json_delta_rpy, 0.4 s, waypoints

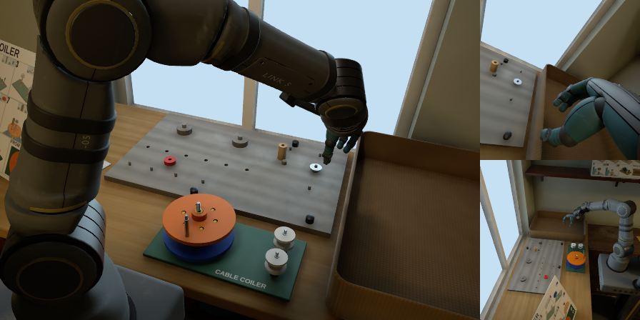R 449 -265 219, 15 13 -98, 91 -41 8, 38, tips 13 14 104, 20 65 106, 6 64 105. Base. Camera -192 -300 613, 78 26 -56, 34 -94 4

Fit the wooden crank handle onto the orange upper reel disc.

{"arm": {"position": {"x": 161.0, "y": 35.1, "z": -14.8}, "rotation": {"roll": -1.0, "pitch": 1.7, "yaw": 14.6}, "thumb": {"thumb_x": 0.7, "thumb_y": 0.2, "thumb_z": 0.0}, "index": {"index_x": 0.7, "index_y": -0.6, "index_z": 0.0}, "middle": {"middle_x": 0.0, "middle_y": 0.2, "middle_z": 0.0}}, "base": {"forward": 0.0, "left": 0.1, "turn_left": 0.0}}
